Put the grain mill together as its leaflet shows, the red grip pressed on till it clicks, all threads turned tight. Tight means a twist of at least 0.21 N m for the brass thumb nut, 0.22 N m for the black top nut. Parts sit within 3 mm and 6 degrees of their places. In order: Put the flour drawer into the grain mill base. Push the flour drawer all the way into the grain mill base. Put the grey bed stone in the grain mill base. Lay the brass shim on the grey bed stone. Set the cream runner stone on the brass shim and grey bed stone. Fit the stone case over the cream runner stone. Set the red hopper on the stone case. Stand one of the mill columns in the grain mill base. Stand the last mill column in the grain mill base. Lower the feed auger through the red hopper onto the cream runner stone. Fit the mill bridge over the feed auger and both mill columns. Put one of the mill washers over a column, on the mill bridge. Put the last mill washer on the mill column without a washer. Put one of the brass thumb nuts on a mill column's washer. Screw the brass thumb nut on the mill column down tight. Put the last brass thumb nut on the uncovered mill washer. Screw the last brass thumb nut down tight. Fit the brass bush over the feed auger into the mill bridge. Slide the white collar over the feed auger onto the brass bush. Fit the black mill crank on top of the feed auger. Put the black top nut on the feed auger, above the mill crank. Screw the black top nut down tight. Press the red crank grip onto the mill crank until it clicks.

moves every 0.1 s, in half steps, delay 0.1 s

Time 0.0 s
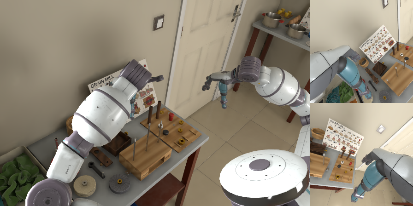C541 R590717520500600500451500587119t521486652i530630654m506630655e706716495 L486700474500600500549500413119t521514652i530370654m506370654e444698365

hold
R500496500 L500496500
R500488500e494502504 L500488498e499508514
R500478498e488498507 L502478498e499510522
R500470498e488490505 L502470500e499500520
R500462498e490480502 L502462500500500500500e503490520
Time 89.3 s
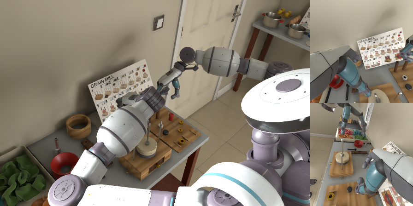C541 R540751547509595471405500469022t524528634i525587636m509554593e665694540 L498737502511596525581506442114t522509653i530375655m506375655e455717379

hold
hold
L486510507498502502500t500497500i500504500m500503500
L473522511498502504500t500493500i500507500m500506500
L459534516498502506500t500491500i500509500m500509500
L451540520498502506500t500490500i500509500m500510500
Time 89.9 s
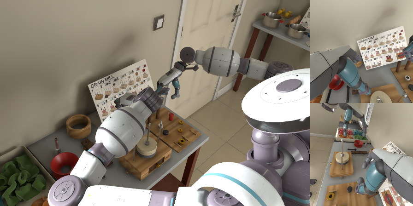C541 R540751547509595471405500469022t524528634i525587636m509554593e665694539 L495740503509597524580507441103t522503654i530381655m506379655e455718378

L445542525498502508500t499490500i500510500m500511500e497502488
L445544525498502508500t499490500i500510500m500511500
L445544525498504508500t500490500i500511500m500511500
L445546523498504508500t500490500i500511500m500510500
L443544523500502508500t500491500i500511500m500510500
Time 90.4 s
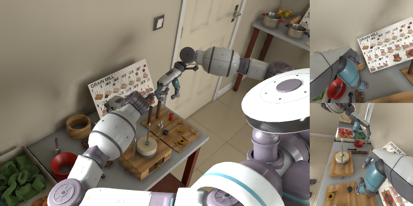C541 R540751547509595471405500469022t524528634i525587636m509554593e665694539 L480751509503598521578511438070t521488654i530398655m506397655e455719376

L443546523500502508500t500491500i500510500m500511500e502504498
L445546523498502510500t500491500i500510500m500511500e502502502
L445544523498502510500t500491500i500506500m500505500e502504504
L445546525498502508500t500496500i500505500m500505500e504508506
L445546525500502508500t500496500e504508506
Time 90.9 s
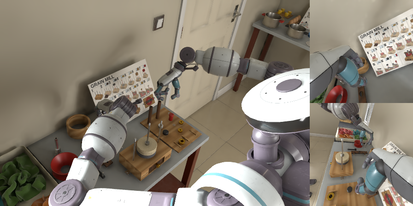C541 R540751547509595471405500469022t524528634i525587636m509554593e665694539 L465763515496598519576515436042t521474654i530412655m506411655e456720376

L445544525500502508500t500497499i500503499m500502499
L445546523500502508500t501486497i500509498m500505498
L447546525498502508500t500499500i499500500m500501500
L445544525498502510500t501494499i500503500m500502500
L445544525500502510500t500505501i500495501m500498501e509506518
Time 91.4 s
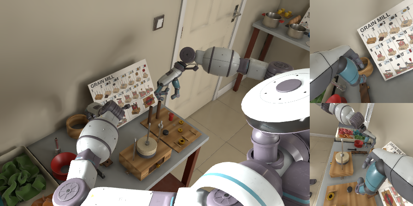C541 R540751547509595471405500469022t524528634i525587636m509554593e665694540 L450775521490598517573519434029t522466652i530418654m506416654e458723379

L447544523500502508500e509504518
L451538520500502508500e509506518
L457534518500502508500e509508518
L471524513
L484512509
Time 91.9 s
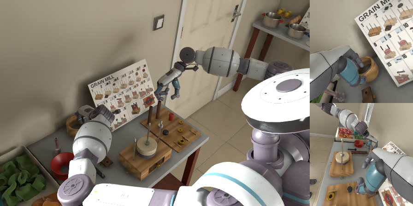C541 R540751547509595471405500469022t524528634i525587636m509554593e665694539 L437786526483597516570523433035t522470653i530414655m506414655e460724384

L494504504
L498502500500500502500
hold
hold
hold
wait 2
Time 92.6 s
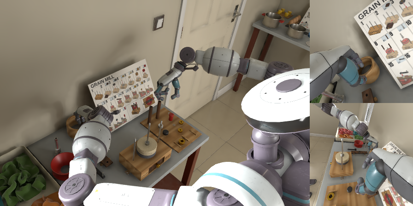C541 R540751547509595471405500469022t524528634i525587636m509554593e665694539 L435787527482597517570524433035t522470653i530414655m506414655e461725385

L500498500
hold
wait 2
L500518502
L502534504
L502538502
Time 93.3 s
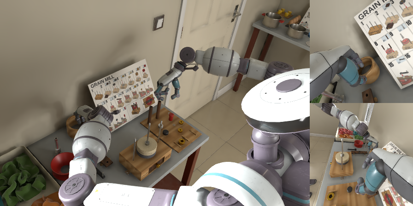C541 R540751547509595471405500469022t524528634i525587636m509554593e665694539 L435787527482597517570524433035t522470653i530414655m506414655e461725385

L502528502
L500516500
hold
hold
hold
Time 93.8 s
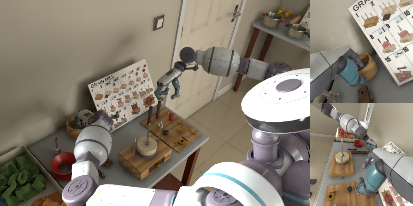C541 R540751547509595471405500469022t524528634i525587636m509554593e665694540 L435794527482597517570524433035t522470653i530414655m506414655e463729386

Lt500498500i500502500m500502500
Lt500495500i500505500m500505500
Li500505500
Lt500496500i500505500m500505500
Lt500497500i500505500m500505500
Lt500497500i500505500m500505500
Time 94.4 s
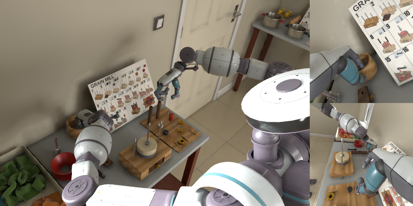C541 R540751547509595471405500469022t524528634i525587636m509554593e665694539 L435794527482597517570524433023t522464653i530421655m506420655e463729386

Lt499497500i500506500m500505500
Lt499496500i500506500m500505500
Lt500496500i500506500m499500500
Lt500496500i500502499
Lt500499500
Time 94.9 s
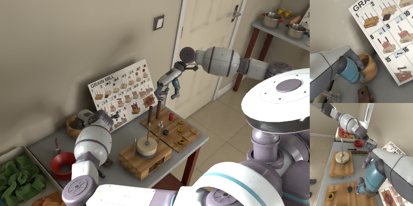C541 R540751547509595471405500469022t524528634i525587636m509554593e665694539 L435794527482597517570524433012t521459653i530428655m506426655e463729386

Lt501487496i500511496m501507498
Lt503473489i499521492m501512495
Lt505463483i499527488m501514494
hold
hold
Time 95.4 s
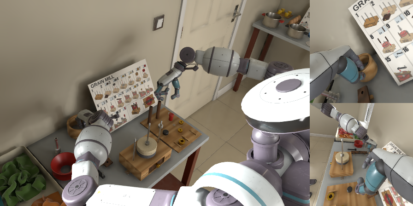C541 R540751547509595471405500469022t524528634i525587636m509554593e665694539 L435794527483597517570524433007t521456652i529430654m506428654e463729386

L500496500
L500484500i500526488
L500470500e490482498
L500450500e486472497
L500432500e484468495
L500414500e482464495
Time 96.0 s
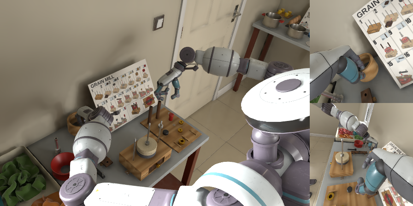C541 R539751547509595471405500469022t524528634i525587636m509554593e665694539 L435787527482597517570524433007t521456652i532431654m506428654e461726386

L500400500e480456495
L500390500e478450497
L500386500e480448499
L500386498e482450501
L500382500e484446503
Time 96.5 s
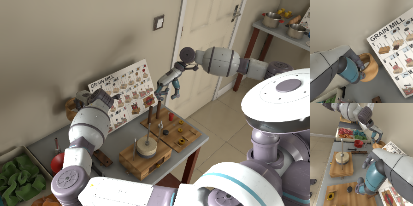C541 R540751547509595471405500469022t524528634i525587636m509554593e665694540 L436760527483597517570524433007t521456652i532431654m506428654e456714385

L500386500e486446505
L504388498i497525489m500514494e488448505
L520396491e488454501
L539410482e490462494
L567446469e491480486
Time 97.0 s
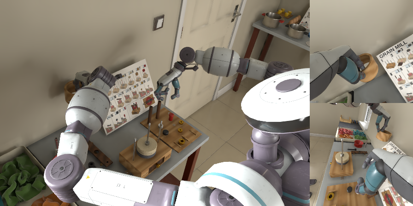C541 R539751547509595471405500469022t524528634i525587636m509554593e665694539 L438731526483597517570524433007t521457652i531431655m506428655e452701385

L590472458e493496480
L602492449t506464483i498525488m501513493e495508482
L604492449e497506486
L604492451e500504494
L604494451e502504500
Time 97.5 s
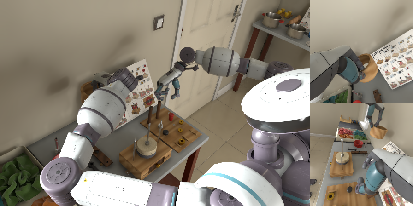C541 R539751547509595471405500469022t524528634i525587636m509554593e665694539 L462724515482597517570525433006t520456652i528431654m507428654e451699381

L604496451e502506506
L604492453e505504514
L604494451e507504522
L606492451e509504528
L606494451e514506533
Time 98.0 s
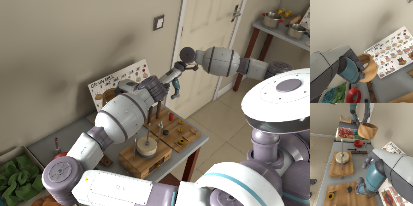C541 R540751547509595471405500469022t524528634i525587636m509554593e665694539 L489723502482597517570525433006t520456652i528431654m507428654e451700383

L604494453e516506541
L604504453e520510545
L600520453e518496547
L588546460e516492539
L572576466e517520529
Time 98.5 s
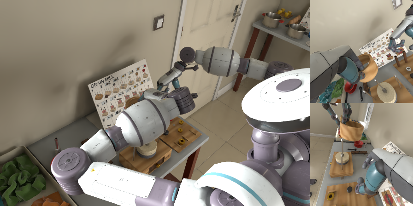C541 R540751547509595471405500469022t524528634i525587636m509554593e665693539 L516724490482597518570525433006t520456652i528431654m507428654e455701393

L557594473e521548519
L547600480e521558511
L529596487e516554499
L514590493e511548487
L502574498e505538484
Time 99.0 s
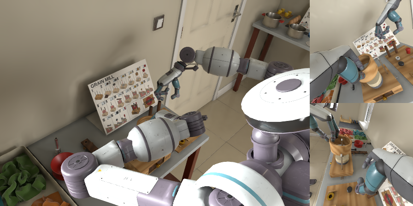C541 R540751547509595471405500469022t524528634i525587636m509554593e665694539 L528749485482597517570524433006t520456652i528431654m507428654e460712397

L500556500e503526486
L500538500e502516490
L500520500
L500506500t508464484
hold
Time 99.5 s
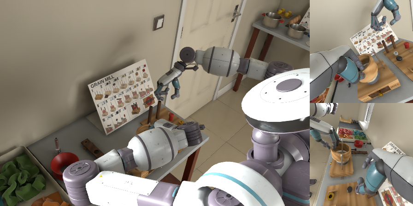C541 R540751547509595471405500469022t524528634i525587636m509554593e665693539 L528760485483597516570524433006t521456652i528431654m507428654e461718394

hold
hold
L498500500504500500500
L494502500506500500500
L492506500506500500500
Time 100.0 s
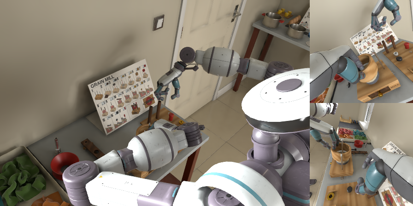C541 R540751547509595471405500469022t524528634i525587636m509554593e665693539 L528760485483597518570525433006t521456652i528431654m507428654e461718393

L494508500
L498508500504500500500
L500508500502500500500
L500508500
L500508500
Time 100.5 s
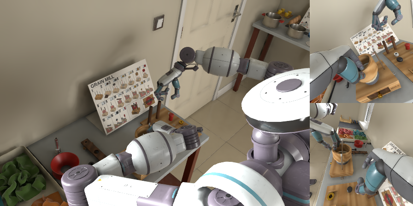C541 R540751547509595471405500469022t524528634i525587636m509554593e665694539 L527763485483597520570526434006t521456652i528431654m507428654e461720391

L500508500
L500508500
L500508500
L500510500
L500510500
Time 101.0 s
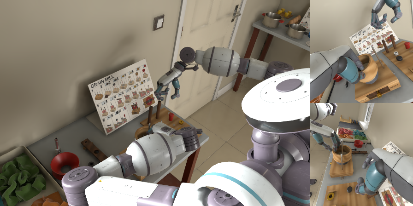C541 R540751547509595471405500469022t524528634i525587636m509554593e665693539 L527765485483597520570526434006t521456652i528431654m507428654e461721390

L500510500e500500500
L500510498
L500510500
L502510500
L502510500
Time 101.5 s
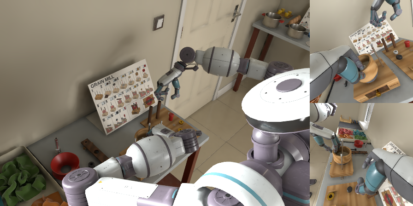C541 R540751547509595471405500469022t524528634i525587636m509554593e665693539 L527768485483597520570526434006t521456652i528431654m507428654e461722390

L500510498
L500510500
L500510500
L500510500
L500508500
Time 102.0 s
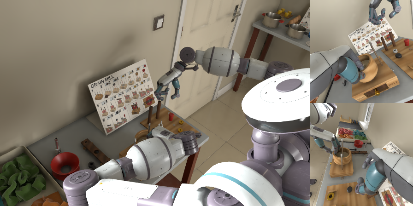C541 R540751547509595471405500469022t524528634i525587636m509554593e665693539 L527771485483597520570526434006t521456652i528431654m507428654e462724389

L500508500e500498502
L500510500
L500510500
L500510500
L500510500
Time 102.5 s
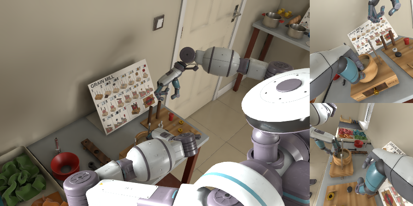C541 R540751547509595471405500469022t524528634i525587636m509554593e665694539 L527774485483597520570526434006t521456652i528431654m507428654e462725389

L500510498
L500510498
L500508500
hold
L500498500
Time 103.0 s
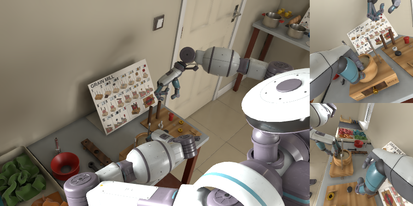C541 R540751547509595471405500469022t524528634i525587636m509554593e665693539 L527777485483596520570526434006t521456652i528431655m507429654e462726388

hold
L500500500
hold
hold
hold
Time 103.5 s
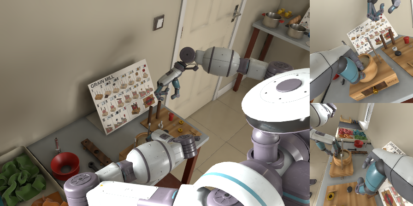C541 R540751547509595471405500469022t524528634i525587636m509554593e665694539 L527776485483597520570526434006t521456652i528431654m507429654e462726388

Lt505474490i501519491m500509495
Lt501492498i501506498m500503499
Lt500501500i500499500m500499500
hold
Li499500500
Lt501500500i500500499m500499500
Lt500503500i500497500m500497500
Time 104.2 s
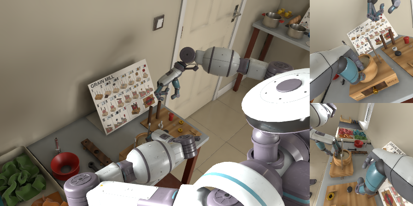C541 R540751547509595471405500469022t524528634i525587636m509554593e665694539 L527776485483596520570526434011t521459653i527428655m507427654e462726388

Lt501507500i500491500m500492500
Lt500510500i501487500m499490500
Lt500507500i502490500
Li502496500
hold
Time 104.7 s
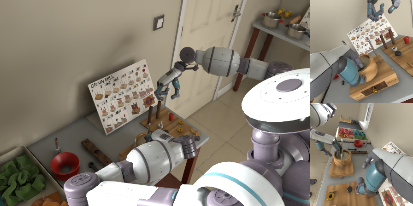C541 R540751547509595471405500469022t524528634i525587636m509554593e665694539 L527776485483596520570526434032t521468653i529416655m506416654e462726388

L500494500t500500501
L500468500
L500436500e493472512
L500408500e489458519
L500394500e489450523
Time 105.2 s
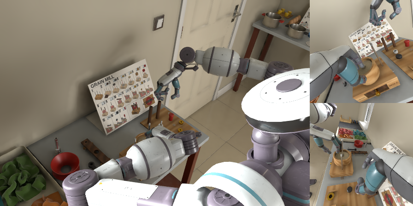C541 R540751547509595471405500469022t524528634i525587636m509554593e665694539 L527767485483596521570526434033t521469654i530416655m506415654e462724389

L500388498e489448525
L492392498500498502500e489448521
L464418492504494506500e482454497
L433446485508488510500e474462467
L409480478511482516500e471480445
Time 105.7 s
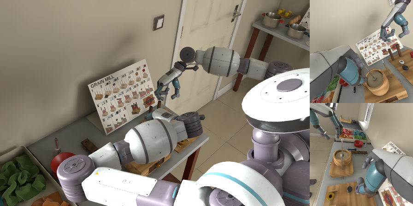C541 R540751548509595471405500469022t524528634i525587636m509554593e665693539 L522742484480595522571530436032t521468654i530416655m506415654e458711393

L397500477513480517500e473484433
L395518475513480519500e475492429
L395520477513480519500e477494431
L397524477511480519500e483498437
L395526477511480521500e487500441
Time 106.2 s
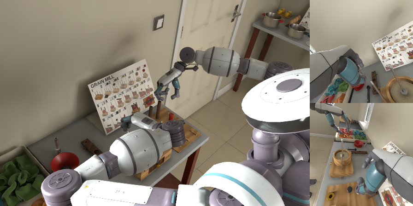C541 R540751547509595471405500469022t524528634i525587636m509554593e665693539 L494743477461588527575547454032t521468654i530416655m506415654e451707375

L395528477511480521500e489502444
L397530477509480522500e492504450
L397530479509480522500e494504458
L397530481509480522500e496504462
L397530481507480522500e496506468
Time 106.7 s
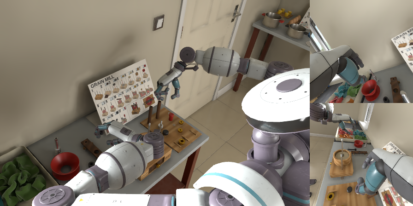C541 R540751547509595471405500469022t524528634i525587636m509554593e665693539 L466750471440576525571565472032t521468654i530416655m506415654e449707361

L401534479507482520500e499508474
L415550482505484518500e503520484
L433566487503486516500e508530496
L462578494e512536505
L488588499e514542509
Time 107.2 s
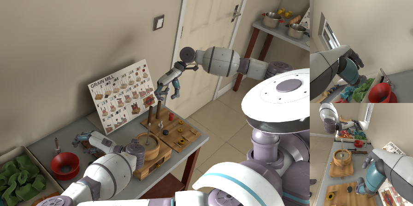C541 R540751547509595471405500469022t524528634i525587636m509554593e665694539 L443762466426565518563576484032t521468654i530416655m506415654e449711356

L502588502502500500500e517542513
L504590500e519542513
L502586500e519542513
L502580500e517540511
L502558500e512528507
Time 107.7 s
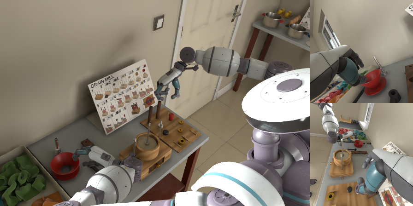C541 R540751547509595471405500469022t524528634i525587636m509554593e665693539 L443785466426564519563577485032t521468654i530416655m506415654e453722359

L500532500
L500512500
hold
hold
L500500500
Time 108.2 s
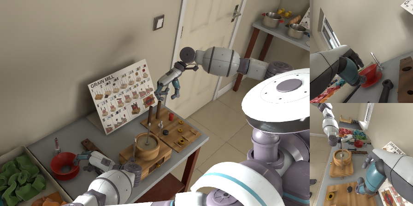C541 R540751547509595471405500469022t524528634i525587636m509554593e665694539 L443792466426564519562577485032t521468654i530416655m506415654e455726360

L498504500
L490514502
L482524507498500500500
L480528507
L482526505
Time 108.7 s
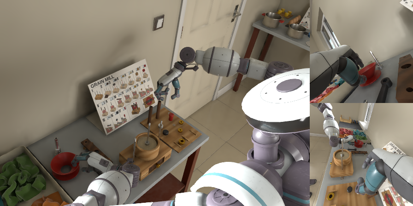C541 R540751547509595471405500469022t524528634i525587636m509554593e665694539 L440795467426564518563576484032t521468654i530416655m506415654e456727360

L482522503e502502506
L486516503
L492506502
L498504500
hold
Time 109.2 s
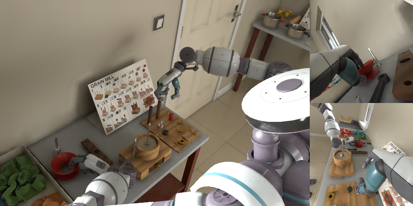C541 R540751547509595471405500469022t524528634i525587636m509554593e665693539 L437799467426564518563576484032t521468654i530416655m506415654e457729362

hold
Lt500497500i500502500m500502500
Lt500494500i500505500m500505500
Li500505500
Lt500494500i500505500m500505500
Lt500495500i500505500m500505500
Lt500495500i500505500m500505500
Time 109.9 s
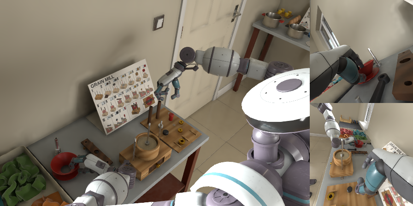C541 R540751547509595471405500469022t524528634i525587636m509554593e665693539 L437799467426565518563576484021t521462654i530421655m506421654e457729362

Lt500495500i500505500m500505500
Lt500495500i500506500m500505500
Lt500495500i500506500m500501500
Lt500495500i500501500m500499500
Lt500494499
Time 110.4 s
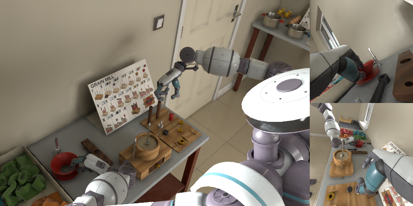C541 R540751547509595471405500469022t524528634i525587636m509554593e665693539 L437799467426564518563576484006t521454654i530428655m506427655e457729362

Lt500496498i500506498m500503499
Lt502485494i500515495m500507497
Lt504472487i499523491m500512495
L500498502t505464482i499526488m501512495
L500486502m501511495
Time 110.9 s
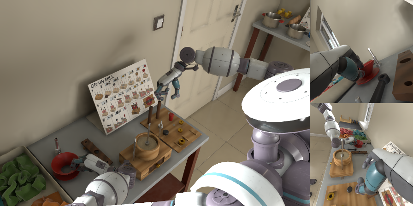C541 R540751547509595471405500469022t524528634i525587636m509554593e665693539 L437799467426565518563576484000t521449652i529432654m505429654e457729361

L500468500i500526488m501511495
L500450500t506465482e486474493
L500436498e484466491
L500416500e481458487
L500402500e479454483
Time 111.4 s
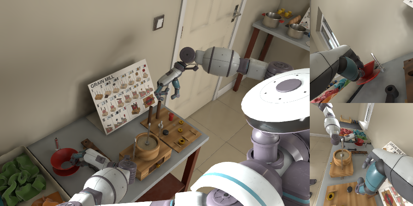C541 R540751547509595471405500469022t524528634i525587636m509554593e665694539 L437788467426565518563576484000t521449652i530432655m506429654e454724360

L500394500e479450483
L502392502e481450487
L504390510500502502500e484448495
L517404523500504500500e486458509
L536426548500510500500e494472532
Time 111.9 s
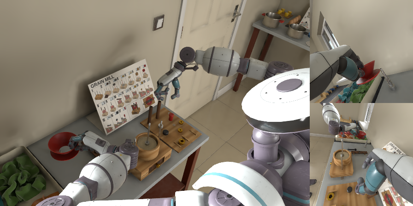C541 R540751547509595471405500469022t524528634i525587636m509554593e665693539 L438760469426565519563576483000t521448652i530432655m506429654e449711356

L553448572500514500500e502484552
L566462579500518498500e507490562
L572464577500518498500e509490562
L579470566498520498500e509494558
L583464560500522498500e508488552
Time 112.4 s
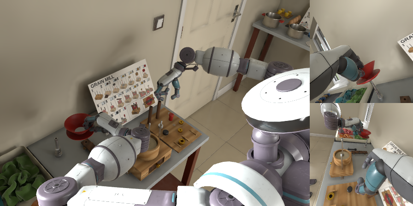C541 R540751547509595471405500469022t524528634i525587636m509554593e665694539 L453748487431566528561575474000t521448652i530432655m506429654e449706368

L586464550500522498500e508488546
L590460542500522498500e508486542
L598462529498524498500e508486536
L599462517498524498500e506486532
L600460503498522498500e503486526
